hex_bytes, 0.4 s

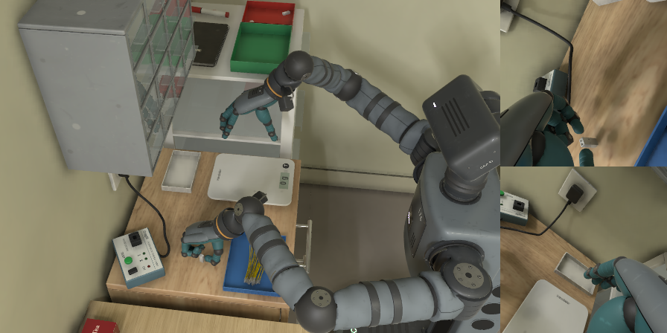R 0 823 920, 0 100 0, -99 0 13, 96, tips 15 -12 123, 21 106 124, 4 106 125, -13 107 122, -28 104 102. L -115 1011 693, -15 95 -27, 88 1 -48, 10, tips 17 -29 106, 18 -65 108, 7 -44 74, -10 -40 66, -22 -40 59. Camera 1023, 0 71 70, 100 0 0

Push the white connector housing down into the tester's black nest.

7FB7FF8018008008000008008008008008008008008008008008008008008008007D98007EC7F844C803E47800800800800800800800800800800800800800800800
